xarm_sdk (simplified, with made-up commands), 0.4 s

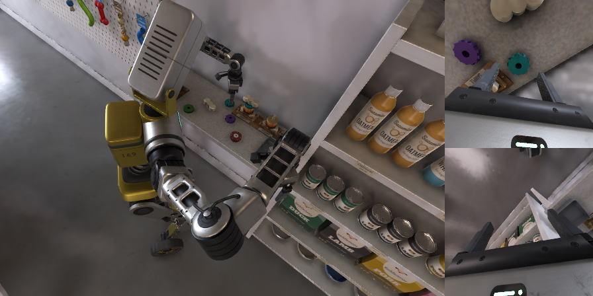R 365 -289 261, 0 0 -100, 0 100 0, 110. L 424 316 60, 0 0 -100, 23 97 0, 76. Base. Camera 53 -572 925, 23 53 -81, 96 -25 11
right.set_servo_cartesian([365.2, -289.1, 260.5, 180.0, 0.1, 179.9])
right.set_gripper_position(850)
left.set_servo_cartesian([423.9, 315.7, 60.0, -180.0, 0.0, 166.9])
left.set_gripper_position(587)
base.move(0.0, 0.0, 0.0)

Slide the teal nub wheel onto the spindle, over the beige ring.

right.set_servo_cartesian([365.1, -289.3, 260.2, 180.0, 0.0, 179.9])
left.set_servo_cartesian([423.9, 315.3, 40.7, -180.0, 0.2, 167.1])
base.move(-0.3, 0.0, 0.0)
